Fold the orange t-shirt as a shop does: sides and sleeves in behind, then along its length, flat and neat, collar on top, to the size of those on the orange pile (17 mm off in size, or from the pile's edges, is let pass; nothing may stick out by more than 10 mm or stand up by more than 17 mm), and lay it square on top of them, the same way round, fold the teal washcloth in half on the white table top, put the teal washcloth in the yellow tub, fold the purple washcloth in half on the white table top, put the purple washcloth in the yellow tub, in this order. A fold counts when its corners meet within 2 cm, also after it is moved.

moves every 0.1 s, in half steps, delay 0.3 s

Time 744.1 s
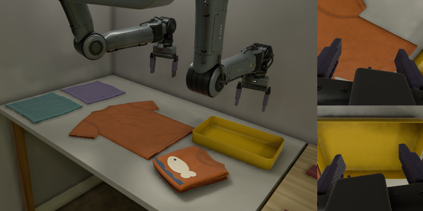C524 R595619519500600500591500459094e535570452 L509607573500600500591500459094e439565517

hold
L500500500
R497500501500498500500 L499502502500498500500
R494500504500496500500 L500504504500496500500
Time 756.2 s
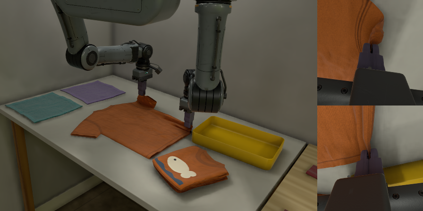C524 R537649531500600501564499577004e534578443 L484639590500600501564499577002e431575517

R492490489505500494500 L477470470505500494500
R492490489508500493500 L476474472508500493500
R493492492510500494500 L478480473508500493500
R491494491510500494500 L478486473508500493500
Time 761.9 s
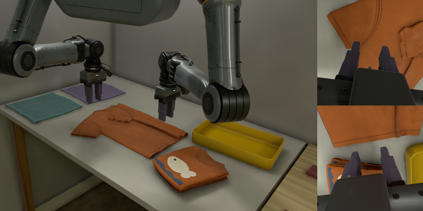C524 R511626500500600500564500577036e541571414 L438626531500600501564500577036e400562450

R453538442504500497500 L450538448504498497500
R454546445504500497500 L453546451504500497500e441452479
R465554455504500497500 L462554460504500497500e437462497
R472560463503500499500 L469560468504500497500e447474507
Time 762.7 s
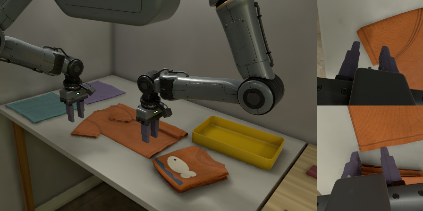C524 R496643481504600504564494577036e568568431 L422643514503600504564495577036e381546442

R499514497 L500514500
hold
L500500500
hold
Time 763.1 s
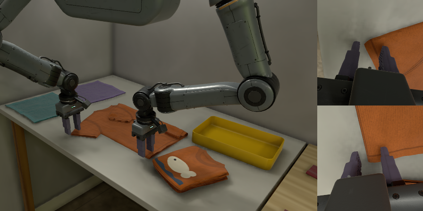C524 R494653479505600505564493577036e568569435 L420653512505600505563493577036e381547444

hold
hold
R500506500 L500504500
R500510500 L500510500
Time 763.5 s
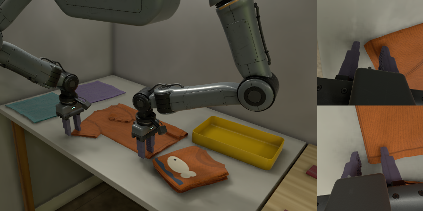C524 R494653479504600505564493577036e567569435 L420653512505600505563493577036e381548444

R499510502 L500510500
R500508500 L500508500
R500506500 L500506500
R500504500 L500504500
R500502500
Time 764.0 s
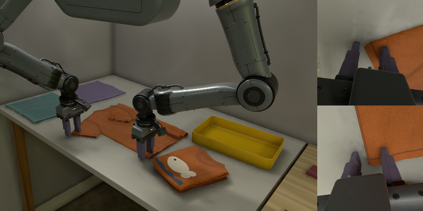C524 R494655479504600505564493577036e567570436 L420655512504600505563493577036e381548445

hold
hold
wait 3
R500504500 L500502500
R500506500 L500504500
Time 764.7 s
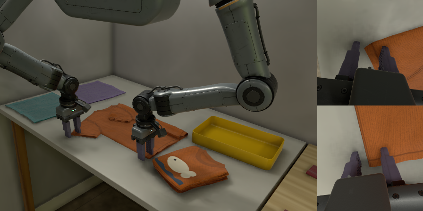C524 R494655479504600505564493577036e567570436 L420656512504600505563493577036e381549445

L500506500
hold
L500504500
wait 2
R502506501501500498495 L501504503501500498495
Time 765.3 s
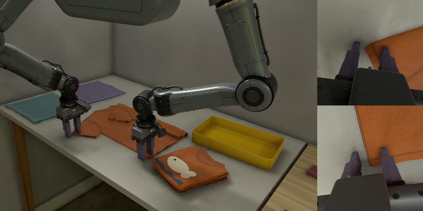C524 R494656479504600505564494577036e567570435 L420656512504600505563494577036e381549445

R504504505 L504504505
R507504508500500500490 L507504508503500499490
R509504509 L510502512503500499500
R510504512501500498484 L508502511501500498493
R507504508 L507502508
R504504505501500498494 L503504504500500500495
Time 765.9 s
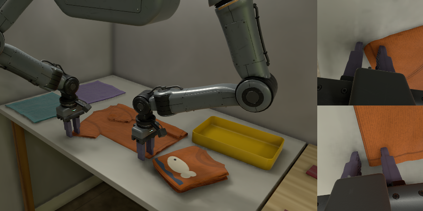C524 R494656479504600504563494577030e566570434 L420656512504600505563493577026e382549445

R506504505 L503504504
R506504505500500500495 L503504504500500500496
R506504505 L504504505
R505504503500500500497 L503504504500500500497
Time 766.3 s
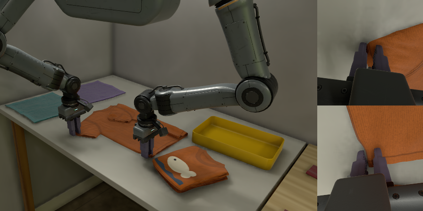C524 R495656481505600505563493577015e567570435 L422656514505600505563493577014e382550446

L504504505
R504504502500500500495 L502504501499500502495
hold
hold
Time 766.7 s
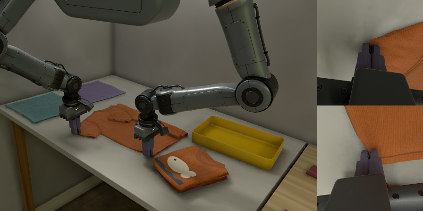C524 R496655482505600505563493577003e567570434 L422656515505600506563493577005e383551446

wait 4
L500506500
hold
hold
Re504500506
Re509500522
Re513500536
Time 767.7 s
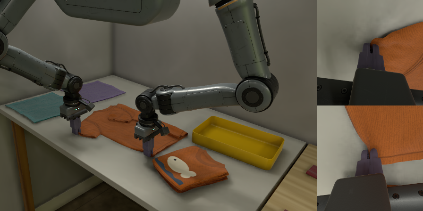C524 R496655482504600505563493577002e567570434 L422656515504600505563493577003e383551447

Re512498542
Re509498545
Re507498548
Re507498553
